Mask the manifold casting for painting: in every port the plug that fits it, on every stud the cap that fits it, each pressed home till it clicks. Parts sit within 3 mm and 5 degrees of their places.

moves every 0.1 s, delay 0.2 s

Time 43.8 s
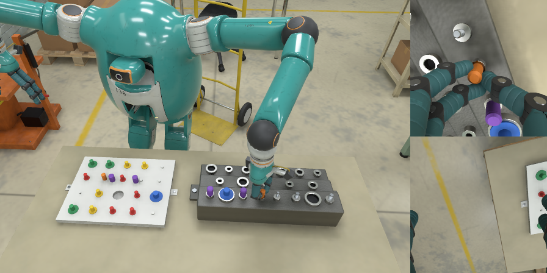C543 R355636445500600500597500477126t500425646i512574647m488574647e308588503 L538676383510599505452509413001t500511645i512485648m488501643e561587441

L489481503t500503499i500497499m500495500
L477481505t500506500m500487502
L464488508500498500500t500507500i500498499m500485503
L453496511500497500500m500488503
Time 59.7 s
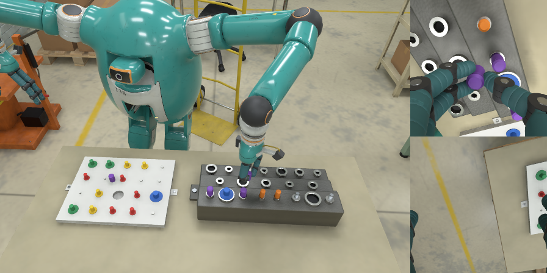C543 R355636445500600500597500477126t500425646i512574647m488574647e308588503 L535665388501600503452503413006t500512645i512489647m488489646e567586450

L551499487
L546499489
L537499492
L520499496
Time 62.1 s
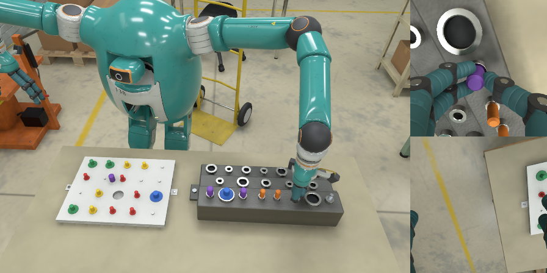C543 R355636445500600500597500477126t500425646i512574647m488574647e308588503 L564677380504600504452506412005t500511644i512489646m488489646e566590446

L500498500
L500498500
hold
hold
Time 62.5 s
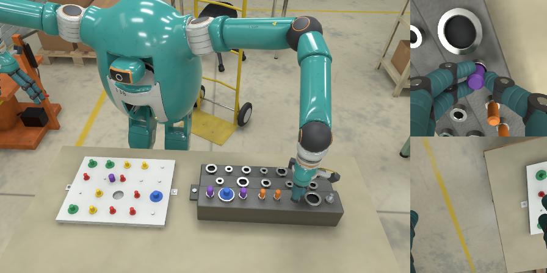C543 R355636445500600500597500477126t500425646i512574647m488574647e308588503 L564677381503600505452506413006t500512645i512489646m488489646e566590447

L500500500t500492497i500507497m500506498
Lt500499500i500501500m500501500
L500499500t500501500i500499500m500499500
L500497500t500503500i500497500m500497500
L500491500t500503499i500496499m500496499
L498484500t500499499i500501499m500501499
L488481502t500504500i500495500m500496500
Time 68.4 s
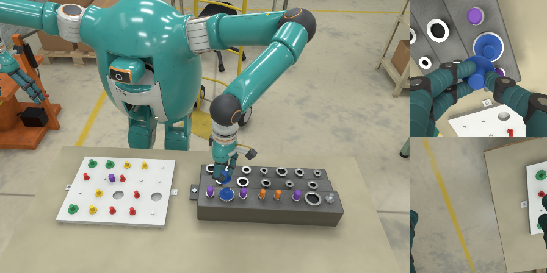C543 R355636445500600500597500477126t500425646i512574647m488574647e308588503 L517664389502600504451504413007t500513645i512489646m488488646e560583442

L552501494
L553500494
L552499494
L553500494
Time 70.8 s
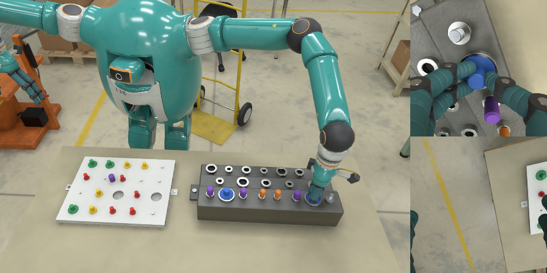C543 R355636445500600500597500477126t500425646i512574647m488574647e308588503 L576677380502600503452503412007t500513645i512489646m488488646e566591447

hold
L500502501
L500498501
L500498500
hold
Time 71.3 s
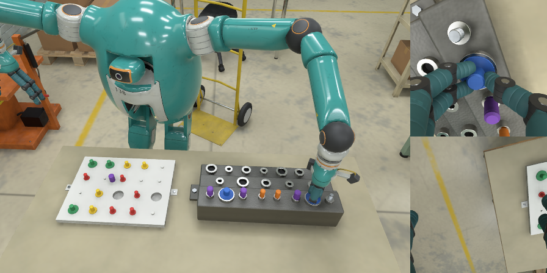C543 R355637445500600500597500477126t500425646i512574647m488574647e308588503 L576677380502600503452504412007t500513645i512489646m488488646e566591447

hold
hold
L500500500t500488495i500510497m500510496
Lt500496499i500503499m500504499
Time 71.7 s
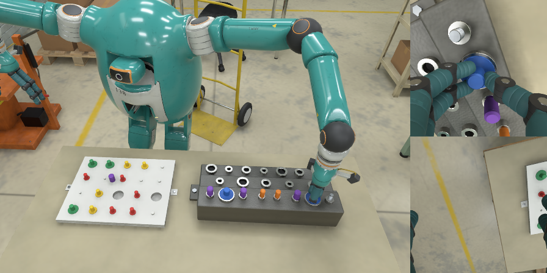C543 R355636445500600500597500477126t500425646i512574647m488574647e308588503 L576677380502600503452504413008t500513645i512489647m488488646e566591447

L500499500t500501500i500499500m500499500
L500497500t500502500i500498500m500498500
L500491500t500503499i500497499m500497499
L498484500t500499499i500501499m500501499
L489480502t500503500i500495500m500496500
L477480505t500504500m500495500
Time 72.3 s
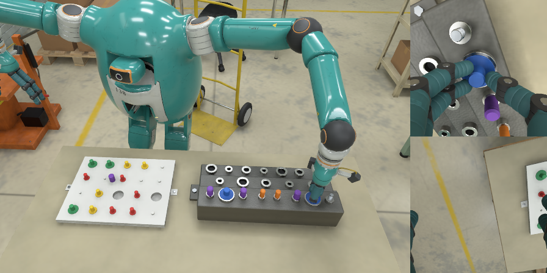C543 R355636445500600500597500477126t500425646i512574647m488574647e308588503 L576674380502600503452503413013t500516645i512486646m488485646e567590448

L462487507501499500500
L451496509501497500500t500502500
L446500510500497500500t500501501i500499500
L445500511500497500500i500499500
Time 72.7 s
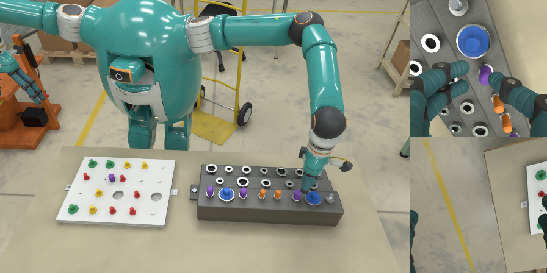C543 R355636445500600500597500477126t500425646i512574647m488574647e308588503 L563667382502600503453504412021t500519645i512482647m488481646e568588452

L445500511500497501500e494494494
L445500511500498501500
L445500510500498501500
L445501511500497501500
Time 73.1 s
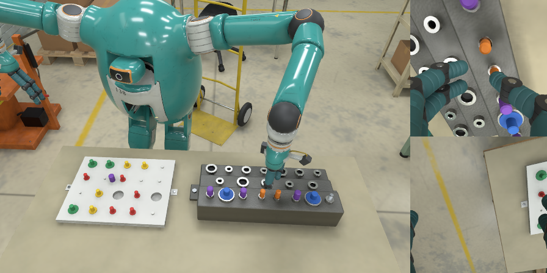C543 R355636445500600500597500477126t500425646i512574647m488574647e308588503 L539667387502600503457504410022t500520646i512481647m488481646e566586450

L446501511500497500500
L446500510500497500500e481492477
L445500510501497501500e476490474
L445501511500497501500e473490474
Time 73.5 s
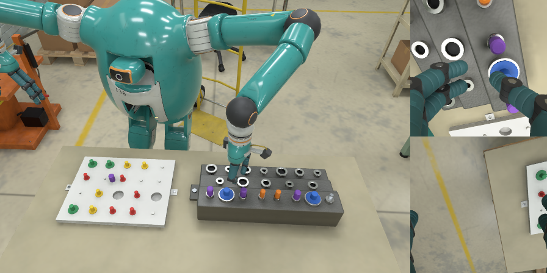C543 R355636445500600500597500477126t500425646i512574647m488574647e308588503 L516668393503600503460504408023t500520646i512481647m488481646e560583441

L446507511
L446508510500498501500
L447510510500497501500
L447512511500497501500
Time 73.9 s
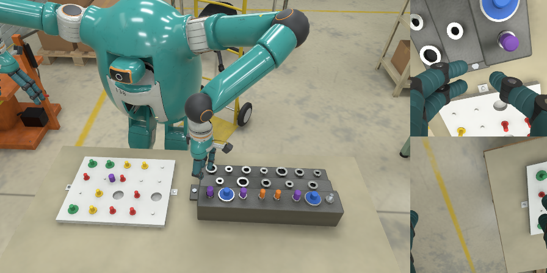C543 R355636445500600500597500477126t500425646i512574647m488574647e308588503 L491669398502600503463504407023t500520646i512481647m488481646e546580429

L447512511500497501500e456501474
L447511510500497501500e453500477
L446511510500498500500e451503479
L447512510500498500500e450506482
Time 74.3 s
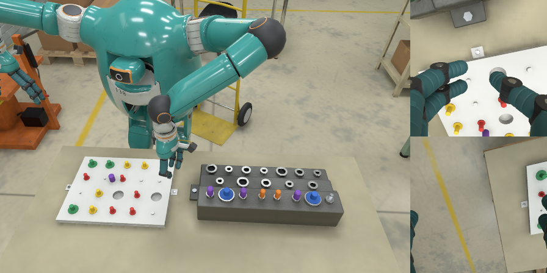C543 R355636445500600500597500477126t500425646i512574647m488574647e308588503 L468674403502600504468504405023t500520646i512481647m488481646e527580418

L447512511500497501500e450508486
L447512511500497501500e450508490
L446512511500498501500e449511493
L448512511500498501500
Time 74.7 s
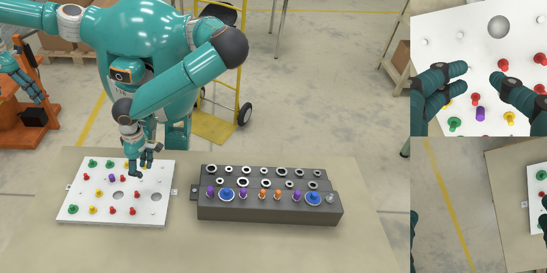C543 R355636445500600500597500477126t500425646i512574647m488574647e308588503 L445679408502600504472504404023t500520646i512481647m488481646e504583411

L454510509499497500500
L465507507499497500500
L480504504
hold
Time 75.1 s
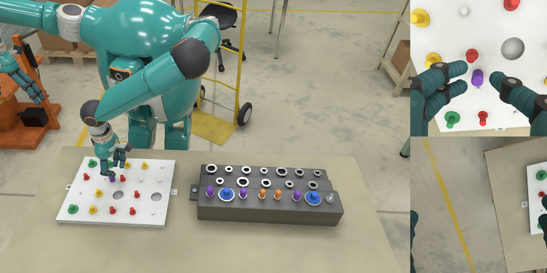C543 R355636445500600500597500477126t500425646i512574647m488574647e308588503 L423684412502600504475504403023t500520646i512481647m488481646e485589411

L500500500500500501500
hold
L501501500
L501509500
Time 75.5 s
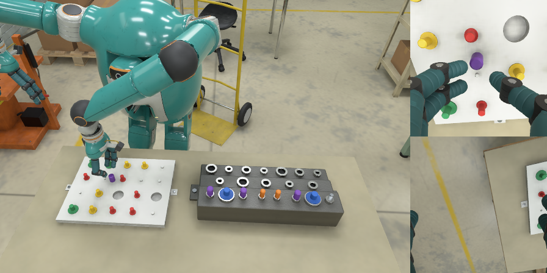C543 R355636445500600500597500477126t500425646i512574647m488574647e308588503 L420685413501600504476504403023t500520646i512481647m488481646e484589411

L502518501
L502521501
L501518500t500495500i500504500m500503501
L500513500i500505500m500504501
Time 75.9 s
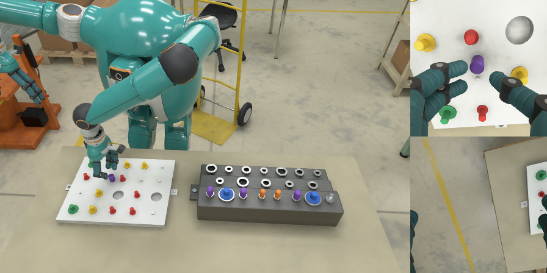C543 R355636445500600500597500477126t500425646i512574647m488574647e308588503 L421690413501600504476504403023t500520646i512481647m488481646e483593410

L500509500t500494500i500505500m500504500
Lt500494500i500505500m500506500
Lt500494500i500505500m500506500
Lt500499500i500505500m500505500
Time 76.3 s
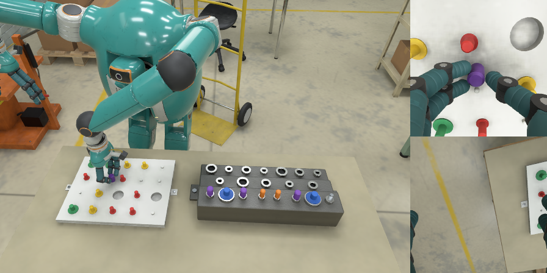C543 R355636445500600500597500477126t500425646i512574647m488574647e308588503 L421695413501600504476504403013t500514646i512485647m488484647e483596410

L500500500t500496498i500503499m500503499
L500500500t500489495i500507497m500507497
L500497500t500482491i500511494m500511494
L500493500t500482491i500513494m500513494
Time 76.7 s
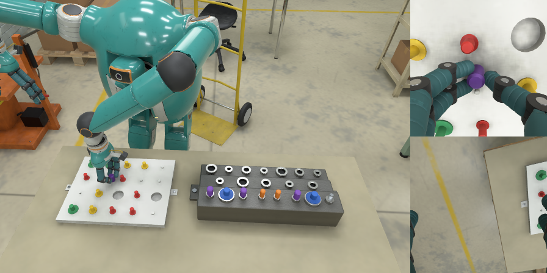C543 R355636445500600500597500477126t500425646i512574647m488574647e308588503 L421695413501600504476504403008t500513646i512487647m488487647e483596410

L501486500500501500500
L505481499500502500500i500513495
L519478496500502500500
L536477493500502500500
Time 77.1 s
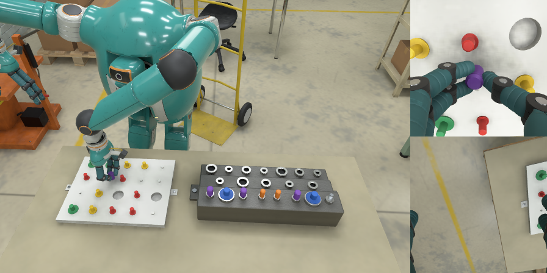C543 R355636445500600500597500477126t500425646i512574647m488574647e308588503 L422691413501600504475504403006t500511645i512488646m488488646e485592410

L547481491501502500500
L550485491501502500500e547484505
L551487491500502499500
L550487490500502499500
